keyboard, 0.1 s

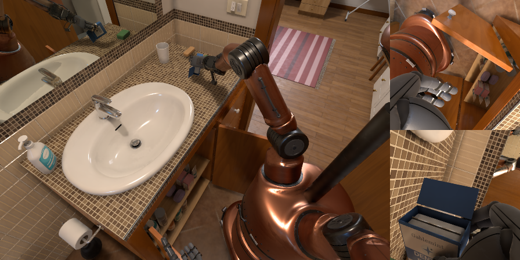R 10 660 976, 5 55 83, -98 -12 13, 27, tips 13 19 104, 16 58 105, 4 58 104, -10 58 102. L -53 599 113, -52 38 77, -49 -87 9, 76, tips 12 5 104, 18 -83 106, 3 -84 105, -10 -84 102. Camera 1249, -1 78 63, 100 1 0

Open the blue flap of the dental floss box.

R> d15 f3 w11 l3 x15 L> x1
